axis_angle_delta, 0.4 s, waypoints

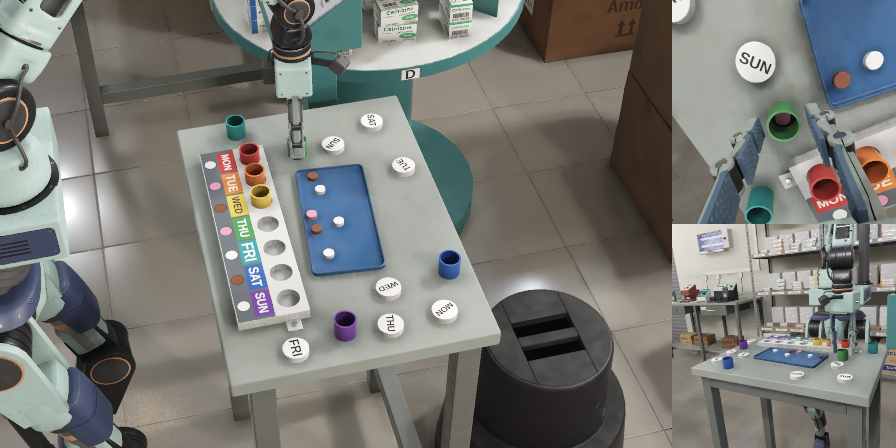R 502 171 42, 0 -1 -100, -18 -98 1, 49. Camera 226 -1313 1329, 16 69 -71, 97 -24 -1

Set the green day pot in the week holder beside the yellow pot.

position: 0.0 0.0 0.0; rotation: 0.93 0.33 0.19 0.4; gripper: 2.8
